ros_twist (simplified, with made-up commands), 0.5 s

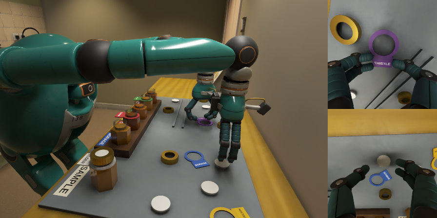R 694 -166 61, 0 0 -100, 13 -99 0, 57, tips 0 -37 146, 12 36 146, -12 36 146. L 610 78 25, 0 1 -100, -83 -55 -1, 35, tips 0 27 130, 12 -25 131, -12 -25 131. Base. Camera 664 -628 330, -26 90 -36, 96 29 2

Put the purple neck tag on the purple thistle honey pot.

right_twist: {linear: {x: 0.000, y: 0.000, z: 0.000}, angular: {x: 0.00, y: 0.00, z: 0.00}}
right_gripper: {position: 0.056}
right_thumb: {thumb_x: 0.000, thumb_y: 0.000, thumb_z: 0.000}
right_index: {index_x: 0.000, index_y: 0.000, index_z: 0.000}
right_middle: {middle_x: 0.000, middle_y: 0.000, middle_z: 0.000}
left_twist: {linear: {x: -0.150, y: 0.053, z: 0.116}, angular: {x: 0.00, y: -0.01, z: 0.66}}
left_gripper: {position: 0.020}
left_thumb: {thumb_x: 0.000, thumb_y: -0.004, thumb_z: -0.002}
left_index: {index_x: 0.000, index_y: 0.002, index_z: 0.000}
left_middle: {middle_x: 0.000, middle_y: 0.003, middle_z: -0.002}
cmd_vel: {linear: {x: 0.000, y: 0.000}, angular: {z: 0.000}}
